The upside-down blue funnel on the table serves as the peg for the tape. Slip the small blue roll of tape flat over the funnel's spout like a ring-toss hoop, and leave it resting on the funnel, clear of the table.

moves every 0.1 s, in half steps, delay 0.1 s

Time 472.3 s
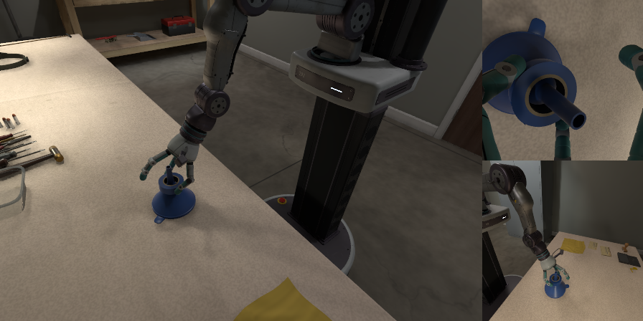C538 R459619377451582470420472553083t500458623i551529624m462522623e503518405

Rt500488500i503501500m491505500
Rt500496500i497498500
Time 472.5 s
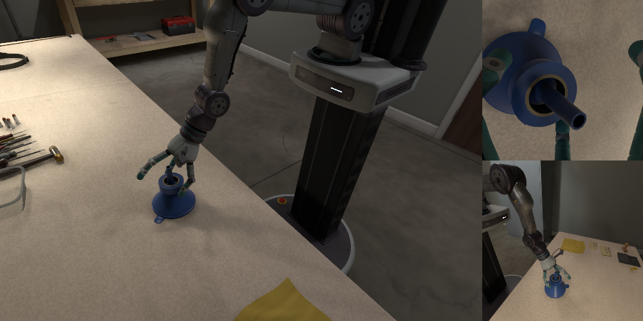C538 R459619377451582470420471553103t500445623i556533623m453527623e503518405

Ri493496500
Ri494496500
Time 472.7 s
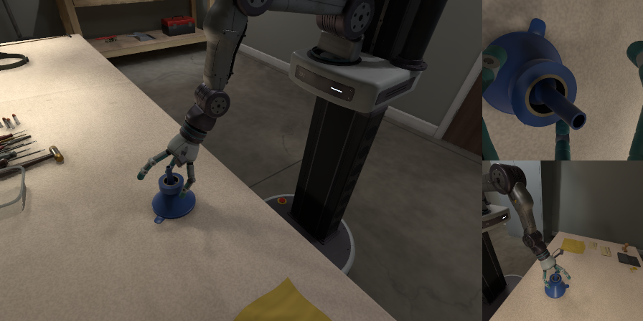C538 R459619377451582470420471553103t500443624i554531624m452528623e503518405

R502492504
R505478506
